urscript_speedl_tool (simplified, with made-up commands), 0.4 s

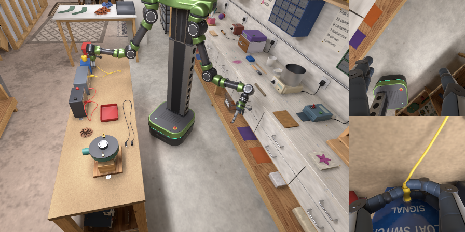R -730 1095 1743, -9 100 -3, 21 -1 -98, 6, tips 0 -14 126, 12 7 130, -12 11 131. L 562 1123 1145, 1 100 -9, -66 -7 -75, 126, tips 0 75 145, 12 -74 147, -12 -74 147. Base. Camera 1972, 3 70 71, 100 -5 0

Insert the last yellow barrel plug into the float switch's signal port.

right: speedl(in_tool([-0.002, 0.001, 0.000, 0.00, 0.00, 0.00]), a=5)
right: rq_move(201)
right: set_thumb([0.000, -0.040, 0.021])
right: set_index([0.000, 0.052, 0.011])
right: set_middle([0.000, 0.046, 0.013])
left: speedl(in_tool([-0.001, -0.001, -0.001, 0.00, 0.00, 0.00]), a=5)
left: rq_move(0)
left: set_thumb([0.000, 0.000, 0.000])
left: set_index([0.000, 0.000, 0.000])
left: set_middle([0.000, 0.000, 0.000])
set_base([-0.001, 0.000, -0.001])
